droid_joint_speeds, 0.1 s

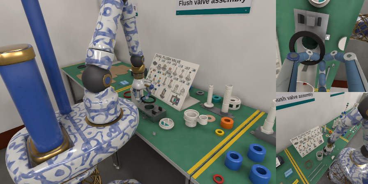R joints -23 26 1 137 -3 16 -132, 345 125 99, 1 0 -100, -93 37 -1, 12, tips 0 -15 133, 11 7 132, -11 7 132. Torso joints 585. Base. Camera -153 -575 593, 51 74 -45, 80 -60 -8

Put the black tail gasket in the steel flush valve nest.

[0.04, 0.12, 0.00, -0.04, -0.02, -0.08, -0.02, 1.00, 0.000, 0.000, 0.000, 0.000, 0.000, 0.000, -0.010, -0.011, 0.002, 0.000, 0.000, 0.000, 0.00]
